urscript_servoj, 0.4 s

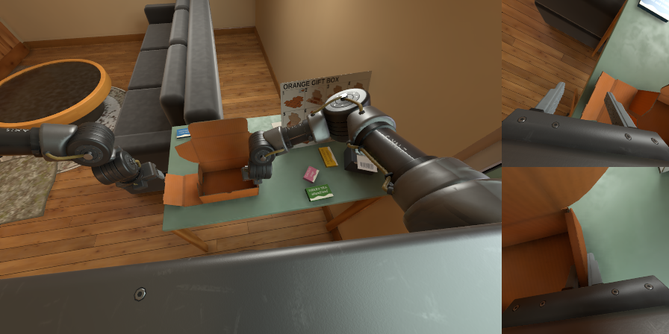R joints 75 7 -116 95 -60 -40 -8, 497 -60 24, 39 2 -92, 6 -100 0, 9. L joints 92 47 -123 122 -59 -35 -3, 465 334 116, 34 8 -94, 29 -96 2, 75. Torso joints 785. Base. Head -6 58. Camera 114 -6 707, 53 -6 -85, -10 -99 0
servoj([1.3051, 0.1205, -2.0311, 1.6531, -1.0403, -0.7022, -0.1423]) # right
rq_move(234) # right
servoj([1.5994, 0.8119, -2.1542, 2.1234, -1.0320, -0.6154, -0.0542]) # left
rq_move(82) # left
set_torso([0.785])
set_base([0.000, 0.000, 0.0000])
set_head([-0.1035, 1.0129])

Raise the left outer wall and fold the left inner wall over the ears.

servoj([1.2813, 0.1241, -2.0515, 1.6216, -0.9847, -0.7217, -0.1914]) # right
rq_move(238) # right
servoj([1.5728, 1.0027, -2.1445, 2.1127, -0.8452, -0.6467, -0.5645]) # left
set_base([0.000, 0.000, -0.0001])
